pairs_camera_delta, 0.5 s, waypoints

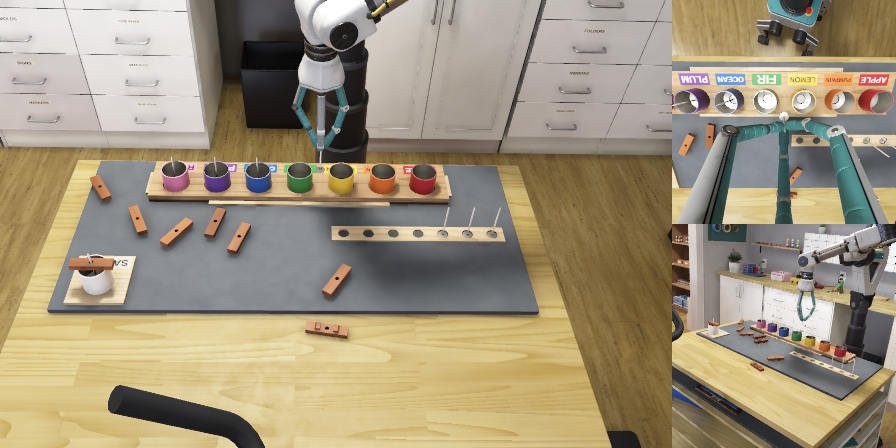R -31 -159 1250, -3 69 72, 88 36 -31, 0, tips 0 -6 200, 7 4 200, -4 2 199. Base. Camera 1818, 3 -69 -72

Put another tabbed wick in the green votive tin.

position x=-43 y=-7 z=+24 rotation rx=+0.2 ry=-0.3 rz=+0.2 grip=-1 thumb thumb_x=+0 thumb_y=+2 thumb_z=-1 index index_x=-2 index_y=-2 index_z=-1 middle middle_x=+2 middle_y=-1 middle_z=-1 | base forward=+0 left=+0 turn_left=+0.0
